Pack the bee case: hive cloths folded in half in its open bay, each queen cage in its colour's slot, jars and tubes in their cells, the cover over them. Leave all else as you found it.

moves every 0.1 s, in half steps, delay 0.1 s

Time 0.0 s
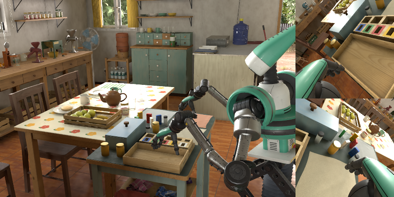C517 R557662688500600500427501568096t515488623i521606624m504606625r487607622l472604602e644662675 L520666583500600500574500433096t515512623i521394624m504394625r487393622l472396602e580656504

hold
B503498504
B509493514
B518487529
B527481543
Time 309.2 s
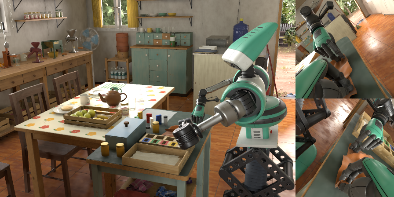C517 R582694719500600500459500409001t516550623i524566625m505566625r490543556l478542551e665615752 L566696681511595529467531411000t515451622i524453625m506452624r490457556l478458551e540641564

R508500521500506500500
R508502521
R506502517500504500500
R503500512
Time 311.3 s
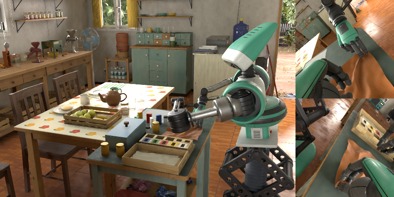C517 R584694723500600500456500410001t516550623i524566625m505566625r490543556l478542551e668613751 L549677695503599511475511404016t515469625i524438626m506437625r490460566l479460559e533628583

L473500549490494503500t500502500i500499500m500499500l500501501
L477500553491494504500t500507500i500494500m500493500
L480500554491494504500t500501500i500499500m500499500
L481500553492494502500t500506500i500493500m500493500
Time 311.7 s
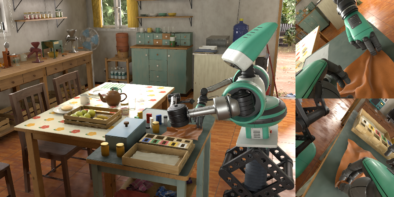C517 R584694723500600500456500410001t516550623i524566625m505566625r490543556l478542551e668614751 L544678705501600503479504402026t515474625i524433626m506433625r490460566l478461559e535627596

L485500547494494501500t500510500i500490500m500490500
L490500529496496502500t500513500i500487500m500487500
hold
hold
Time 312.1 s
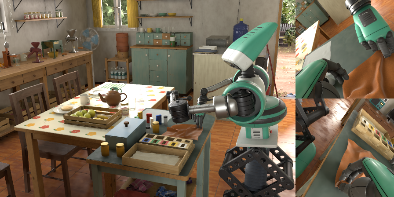C517 R584694723500600500456500410001t516550623i524566625m505566625r490543556l478542551e668614751 L542678712500600500482500402049t515485625i524421626m506421625r490460566l478461559e537626604

L501498497
R500500500
hold
hold
hold
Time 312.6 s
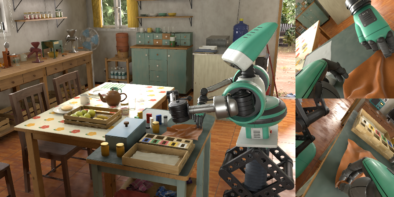C517 R584694723500600500456500410001t516550623i524566625m505566625r490543556l478542551e668614751 L542678711500600500482500402052t515487625i524420626m506419625r490460566l478461559e537626604

hold
L501500502t500499500i500501500m500501500
R506500499500502500500 L503504510e503494510
R511500499500504500500 L506508517t500498500
R514500498 L510508524t500499500i500501500m500501500
R516500497500504500500 L510510526
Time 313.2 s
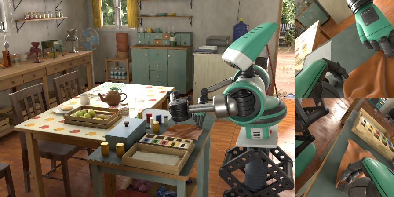C517 R585694723500600500454500411001t516550623i524566625m505566625r490543556l478542551e669612751 L543679714500600500482500402050t515485625i524420626m506420625r490460566l478461559e538625607

R516500497500504500500 L511510528t500495499i500503499m500503499r500500499
R517498498500504500500 L509512527t500498500i500502500m500502500r500499500
R517498498499504498500 L509512529t501494499i500504499m500503499r500500499
R517500498499504498500 L509510527t500500501i500501500m500501500r500500501
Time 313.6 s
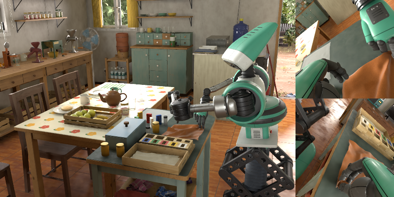C517 R588694723500600500452500412001t516550623i524566625m505566625r490543556l478542551e672610750 L545681719500600500482500402045t515482624i524423625m506423625r490460566l478461559e542627613

R514500498500504500500 L510508524t500496500i500502500m500502500r500500499
R513500498 L508508521t500502500i500499500m500500501r500500501
R508500498500502500500 L507506514
hold
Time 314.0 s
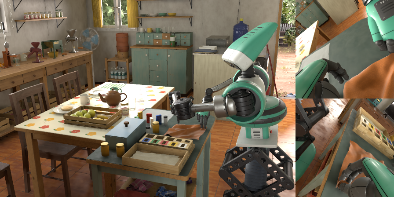C517 R591694723500600500450501414001t516550623i524566625m505566625r490543556l478542551e675609749 L546683724500600500482500402042t515481624i524424625m506424625r490460566l478461559e544628618

hold
hold
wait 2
R502498499
hold
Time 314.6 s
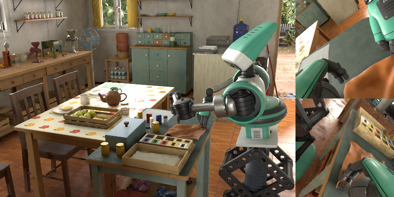C517 R591694722500600500449500414001t516550623i524566625m505566625r490543556l478542551e675609749 L547683725500600500482500402044t515482624i524424625m506424626r490460567l478461560e544628618

hold
R500498500
hold
Rt501517492i499490497
Rt501515493m500491497
R501502502t501514494i499491498
Rt500507497i499492499m501492498r500499502l500499501
Rt499493500i499494499m501494499r500498506l501499503
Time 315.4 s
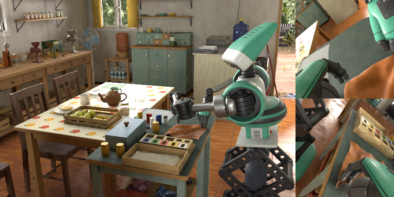C517 R591694723500600500449500414001t516550623i524566625m505566625r490543556l478542551e675608749 L547683725500600500482500402044t515482624i524424625m506424626r490460567l478461560e544628618

R502502499t499480501i500499500m501499500r500499506l501498507
Rt499485500i500496500m500496500r500498508l500499505
R501502502t499482500i500503501m500503501
Rt500494500i500501500m500501500l500500502
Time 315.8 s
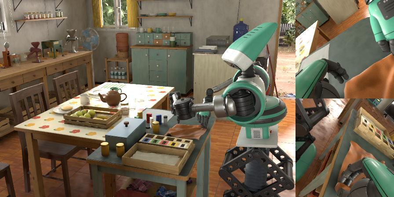C517 R592695723500600500449500414013t515534624i524562625m506562625r490541564l478540557e675608749 L547683725500600500482500402044t515482624i524424625m506424626r490460567l478461560e544628618

Rt500492500i500507500m500507500
R500502500t500499500i500503500m500502500
Rt500494500i500507500m500507500l500500501
Rt500492500i500508500m500508500
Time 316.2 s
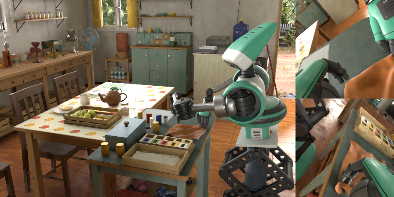C517 R592695723500600500449500414026t515526624i524567625m507567625r490540566l479539558e674609749 L547683725500600500482500402044t515482624i524424625m506424626r490460567l478461560e544628618

R500500500
hold
hold
hold
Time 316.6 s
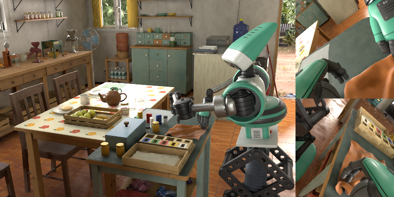C517 R592695723500600500449500414042t515518624i524575625m507575625r490540566l478539559e674609749 L547683725500600500482500402044t515482624i524424625m506424626r490460567l478461560e544628618

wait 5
R500474500500498500500 L488490479500504500500i500501500m500501499
R499452498500496500500 L475482461500510500500t500499500
R496448495500494500500 L467482454500512500500t500496500m500503499r500500499
R492462488500494500500 L470488457500512500500t500499500m500501500e482494467
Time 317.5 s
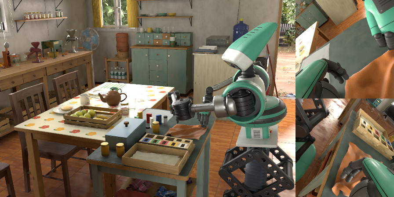C517 R591689723500600500451500413042t515518624i524575625m507575625r490540566l478539559e676607748 L543681720500600500478500403043t515482624i524424625m506425625r490460567l478461560e541627612

R484476477500494500500 L472496465500510500500t500495500i500502500m500502500
R476484460500492500500 L474498468500508500500t500501500i500501500m500499500
R469488444500492500500 L475502472499506498500
R462488430500492500500 L474502473500506500500
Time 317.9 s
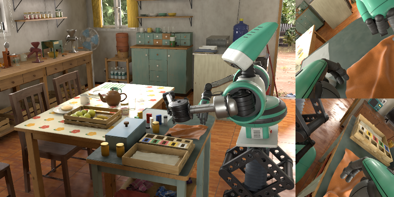C517 R588685717500600500455500410042t515518624i524575625m507575625r490540566l478539559e672609750 L538680713500600500471500404039t515479624i524426625m506426625r490460566l478461560e539627606

R456490423500494500500 L477504476500508500500
R455494422500494500500 L480504476500508500500
R458496427500494500500 L482504477500506500500
R462500432501494502500 L482508477500504500500
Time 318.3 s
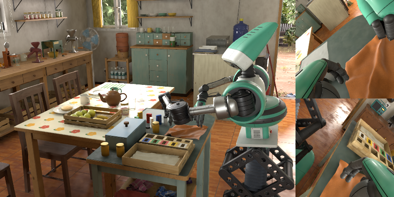C517 R579683701501600500460500408042t515518624i524575625m507575625r490540566l478539559e660618753 L533681708500600501467501406041t515481624i524426625m506425625r490460566l478461560e538629603

R469508440501494502500 L487516477
R471520445498494501500e445530500 L491526478
R475528452498496501500e445526496 L492532479
R475528459500496500500 L496534482
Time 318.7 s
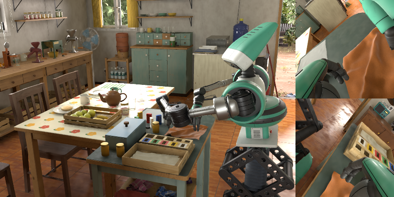C517 R572686689501600500464500407042t515518624i524575625m507575625r490540566l478539559e648624753 L530685703500600501465500406041t515481624i524426625m506425625r490460566l478461560e537631599

R487518473 L497522490
L500508496
hold
hold
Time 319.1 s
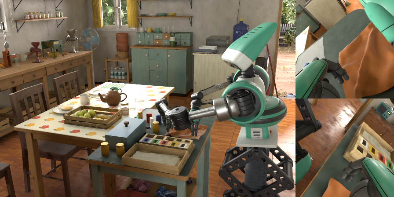C517 R569689684501600500465501406042t515518624i524575625m507575625r490540566l478539559e644627752 L530689701500600501465501406041t515481624i524426625m506425625r490460566l478461560e537633598

hold
hold
R502516504 L501514506
R505530506 L502528513
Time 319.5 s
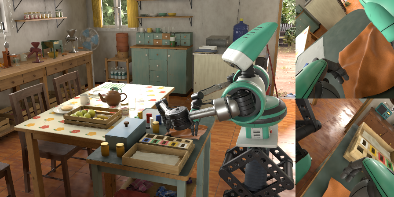C517 R569690685501600500465500406042t515518624i524575625m507575625r490540566l478539559e644627752 L530690701500600501465500406041t515481624i524426625m506425625r490460566l478461560e538633598

R506534508 L502534514
R506528508 L502528513e507506519
R504522505 L501522506
R501514502 L499514503
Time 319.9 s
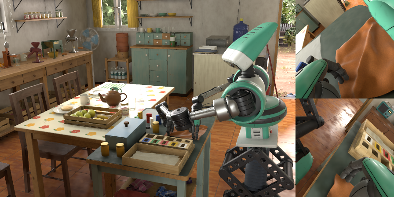C517 R571696686501600500465500406042t515518624i524575625m507575625r490540566l478539559e645628752 L530696704500600500465500406041t515481624i524425625m506425625r490460566l478461560e539635602

hold
R501508502 Lm500500501
hold
Rt500505500i500496500m500496500 Lt500496501i500504501m500504501
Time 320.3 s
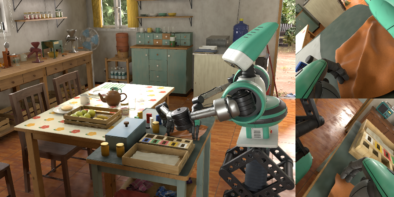C517 R571696686500600500465500406041t515518624i524575625m506575625r490540566l478539559e645628752 L530696704499600500465500406041t515482624i524426625m506426625r490460566l478461560e540635602

Lm500504500
Li500505500m500505500
Rt500505500i500495500m500496500 Lt500494500i500507500m500505500
Rm500496500 Lt500493499i500507499m500505500
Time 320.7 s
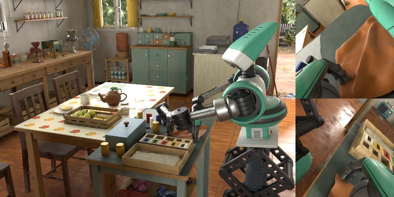C517 R571696686500600500465500406037t515520624i524574625m506571625r490540566l478539559e645628752 L530696704499600500465500406035t515480625i524431626m506430625r490460566l478461560e539635602

Rt500505500i499500500m500496500 Lt500493499i500506500m500505500
Rt500505500m500496500 Lt500498500i500506500m500505500
Rt500505500m500496500 Li500505500m500506500
Rt501506500m500496500 Li500506500
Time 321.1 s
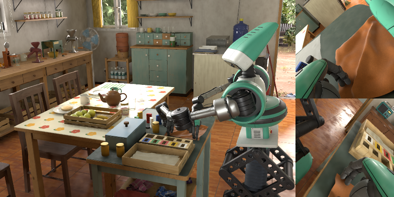C517 R571696686500600500465500406033t514523625i523575625m506566625r490540566l478539559e645628752 L530696704499600501465500406029t515480625i524439626m506433626r490460566l478461560e539635602

Rt501506500m500495500 Lt500498499i500506499m500506499
Rt501506500i501500500m500495500 Li500505500m500501499
R498510501500500500500t501502499m500495500 Li500505500
Rm500495500 L499508498i500504500
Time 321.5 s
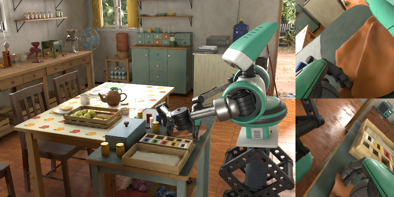C517 R571696686500600500465500406030t515523625i524575625m507562626r490540566l478539559e645628752 L530696704499600501465500406026t515480624i524444626m506435625r490460566l478461560e540635602

Rm500494500 Li500506500
Rt501508499i499498500m499498499 Lt500495500i499503499m500501500
Rt501516497i499494499m499494497r500501498l501500498 Lt501485498i498507497m500506498r500500498l501500498
Rt502523493i499491498m499491495r500500497 Lt501477495i497511495m499511497r500500497
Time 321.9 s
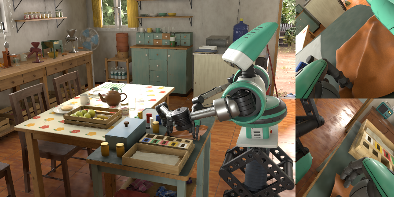C517 R571696686500600500465500406026t515526624i524574625m506559625r490540565l478539559e645628752 L530696704499600501466500406020t515478624i523451625m506436625r490460565l478461559e539635602

Rt502524493i499489498m499491496l501500497 Lt502474493i498509495m499512496l501499497
R500508504i499489498m500494498r500500497 Lt502478493i499506497m499509497r500500497
Rr500500497l500500498 Lt502482494i499506497m500506498r500500497l501500498
Ri499490498m500496499l500500498 Lt503485496m500505499l500500498
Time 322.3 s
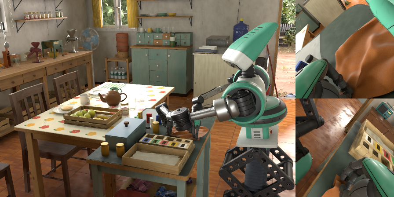C517 R570696685500600499465499406000t517547618i523569624m506552622r491540562l479540556e645629752 L530696704499600500465500406000t513463621i522458623m505447622r490460562l479460556e540635602

Rt500504499i499491498m500495498r500500497l500501498 Lm500505499r500500497l500500498
Rt500505499l500501498 Lt503485495m500506498l500500498
Ri499493499m500494498r499500497l500501498 Lt503485495m500508498r500499497l500499498
Rt499506498r499501498l500501498 Ll500499498
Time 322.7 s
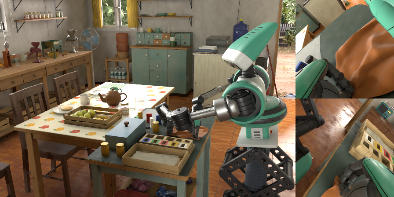C517 R571696686500600500465500406000t518548619i523564623m506551622r490540559l479541553e645629752 L530696704499600501465500406000t514461622i524457623m506447623r490460559l479460553e540635602

Ri499493499m499493498l500501498 Ll500499498
Rt499507498r500501499 Lt503484494m499508497r499499498
R502500504t499507497i500493498m499493497r500501499 L499502498l500499499
R502488504t500507497i500493498m499494497 L501490497r500499499l500499499
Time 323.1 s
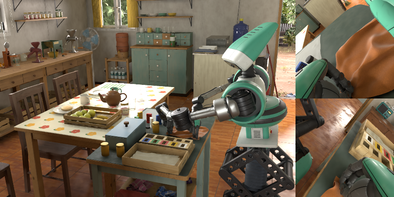C517 R571696686500600500465500406000t518551619i522560623m506548622r490541557l478542551e645628752 L530696704500600501465501406000t514461622i524457623m505448624r490459557l478459551e539635602

R500474500m500494498r500501499 L497476495r500498499
R498466496i499495499r500501499 L497466493m500508496
R497464493 L496464487t503484494
R496464487t499507497i499494498m499496498r500501499 L494464483
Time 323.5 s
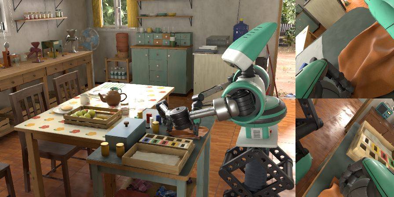C517 R570690686500600500465500406000t519550619i523559624m507545622r490542556l478542551e646627752 L529690703500600501465500406000t514460622i524456623m505448624r490457556l478458551e538633600

R496464482t496487506i501504502m500503504r500498507l501498506 L490466478
R492466479t496491506i501500502m500501504r500498510l501498509 L488466475m500509496
R491468478t497493504m500505503 L487466473
R492470475t497498502i500496500m500505501 L486468471
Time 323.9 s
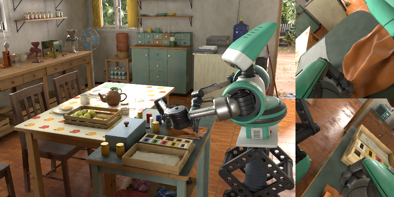C517 R569683682500600500465500406000t518545623i524560626m506545624r490540565l479539559e643626752 L527683698500600501465500406000t514460622i524456623m505448624r490457556l478458551e536630594

R492474479i500494500l500500501 L488474475e490484480
R497486488
Ri500494500
R500500500t498498500m500502501
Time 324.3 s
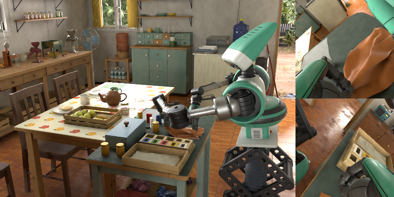C517 R568680679500600500465500406000t517546624i524556626m506548624r490540566l479539560e640626752 L525680694500600501465501406000t514460622i524456623m505448624r490457556l478458551e534628591

Rt498501499i499496498m500501500r500500498l500500498
Rt498502499r500500497l500500497
R500500500r500500498l500500498
R503504505500502500500t498499500i499499499m500504501
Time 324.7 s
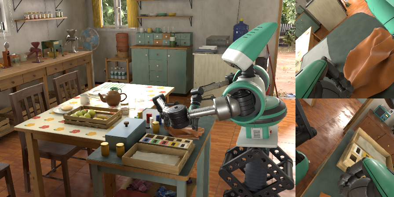C517 R568680679500600500465500406000t517546623i524555625m506547623r490540563l479539557e640626752 L525680695500600501465500406000t514460622i524456623m505448624r490457556l478458551e534628592

R505508511500504500500t498494501i499499500m501506502r500500502l500500501
R507512514500506500500t498487501i500505500m501513502l500500502
R507514514500506500500t498492501i500501500m501507502r500500502
R507518514501508502500t499490501i500506500m500509501
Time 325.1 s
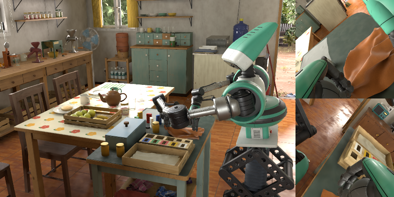C517 R569682681500600500462500408006t516537624i524558625m507557625r490540565l478539559e643626753 L526680695500600500465500406000t514460622i524456623m505448624r490457556l478458551e534628592

R506520517501508502500t499497500i500502500m500502500
R506522517500510500500t500492500i500507500m500508500
R507524519500512500500t500498500i500501500m500502500
R506526517500514500500t500494500i500506500m500507500
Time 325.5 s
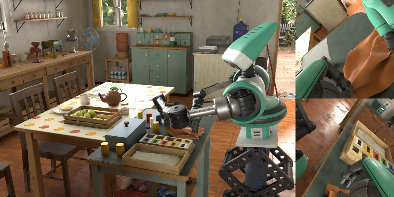C517 R570687685500600500455500411018t515531624i524563625m507563626r490540566l478539559e648625753 L526680695500600501465500406000t514460622i524456623m505448624r490457556l478458551e534628592

R506528513500514500500t500493500i500507500m500507500
R503528507
R501528502m500503500
R499526498i500501500
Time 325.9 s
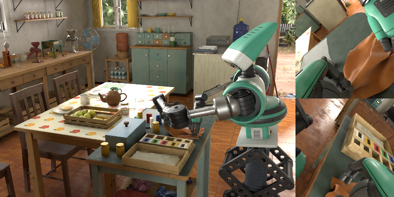C517 R571693687500600500450500414031t515524624i524570625m507570626r490540566l478539559e650626753 L526680695500600501465500406000t514460622i524456623m505448624r490457556l478458551e534628592

R499522498
R500514500
hold
hold
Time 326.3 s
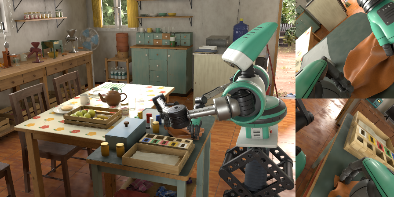C517 R571696687500600500450500414031t515524624i524570625m507570625r490540566l478539559e649627752 L526680695500600501465500406000t514460622i524456623m505448624r490457556l478458551e534628592

hold
R501500502t500505500i500495500m500495500
R504500503
R504500505t500505500i500494500m500494500
R503502505t500505500i500494500m500494500
R503502505t500504500i500494500m500494500
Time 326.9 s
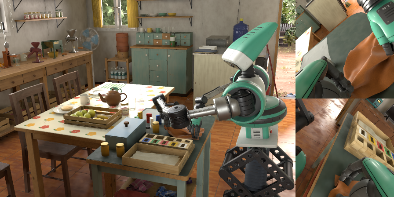C517 R571696687500600500450500414022t515528624i524565626m507565626r490540566l478539559e650627752 L526680695500600501465500406000t514460622i524456623m505448624r490457556l478458551e534628592

R503502505t500504500i500493500m500493500
R503502505t500505500i500493499m499493499
R503502507t500505500i500493500m499498499
R503502507t500505500i500494500
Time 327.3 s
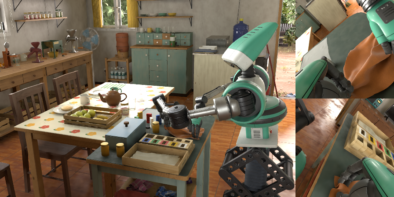C517 R572696688500600500450500414011t515533625i524558626m506560626r490540566l478539559e651626752 L526680694500600501465500406000t514460622i524456623m505448624r490457556l478458551e534628592

R503502505t500505500i499494500
Rt499505500
Rt499506500i499497499
Rt500507500
